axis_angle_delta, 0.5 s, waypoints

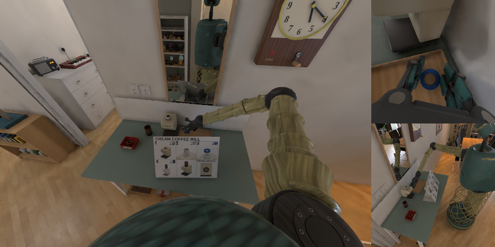R 834 -315 820, 54 26 -80, 43 -90 0, 45. Base. Head -21 44. Camera 126 -31 1628, 67 -26 -70, -36 -93 0

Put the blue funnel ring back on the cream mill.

position: 3.2 5.6 15.1; rotation: 0.00 0.00 -1.00 12.0; gripper: 3.6
base: 0.0 0.0 0.0
head: 0.1 0.0
